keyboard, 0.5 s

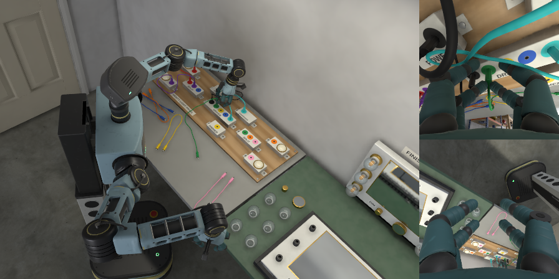R 89 1196 518, 3 99 13, -97 0 24, 31, tips 19 -24 131, 19 24 131, -19 24 131, -19 -24 131. L 159 1429 1362, -28 96 -7, 24 0 -97, 26, tips 19 21 131, 19 -21 131, -19 -9 128, -19 8 127. Base. Camera 1500, 6 79 61, 100 -7 0

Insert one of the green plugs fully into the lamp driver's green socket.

L> r2
